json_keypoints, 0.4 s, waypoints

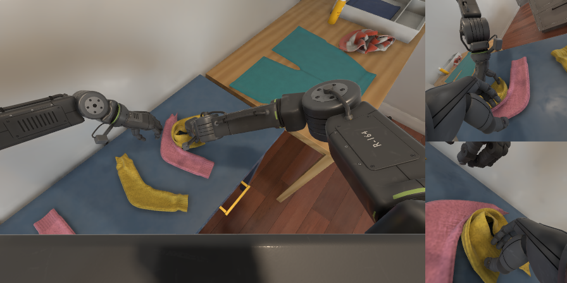R 504 71 141, 0 0 -100, 85 52 0, 24, tips 13 21 105, 18 57 105, 3 58 105, -11 58 102, -23 60 92. L 452 204 224, 1 0 -100, -24 97 0, 28, tips 13 -19 105, 17 -60 105, 3 -60 105, -10 -60 102, -23 -61 92. Base. Head 0 60. Camera 120 2 777, 50 0 -87, 0 -100 0
{"right": {"points": [503.5, 70.5, 260.7, 485.2, 59.2, 140.6, 522.8, 82.1, 140.7], "thumb": [12.6, 20.9, 104.7], "index": [17.9, 57.2, 105.0], "middle": [3.2, 57.8, 105.1], "ring": [-10.7, 57.7, 101.8], "little": [-23.0, 59.8, 91.8]}, "left": {"points": [451.7, 203.7, 344.2, 446.5, 227.0, 224.1, 458.0, 180.2, 224.2], "thumb": [12.9, -19.0, 104.6], "index": [17.3, -59.8, 105.1], "middle": [3.1, -59.8, 105.3], "ring": [-10.5, -60.4, 102.0], "little": [-23.4, -61.4, 91.6]}, "base": [0.0, 0.0, 0.000], "head": [-0.002, 1.049]}

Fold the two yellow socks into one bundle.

{"right": {"points": [502.4, 68.0, 257.9, 488.3, 59.4, 137.8, 517.2, 76.9, 138.0], "thumb": [12.4, 27.0, 104.7], "index": [17.8, 53.2, 105.0], "middle": [3.2, 52.8, 105.1], "ring": [-10.7, 53.6, 101.8], "little": [-23.0, 54.5, 91.8]}, "left": {"points": [452.1, 203.6, 344.0, 446.9, 227.1, 223.9, 458.4, 180.0, 224.0], "thumb": [12.8, -19.1, 104.6], "index": [17.9, -60.3, 105.5], "middle": [3.0, -60.6, 105.5], "ring": [-10.1, -60.5, 101.7], "little": [-23.4, -61.5, 91.5]}, "base": [0.0, -0.1, 0.000]}
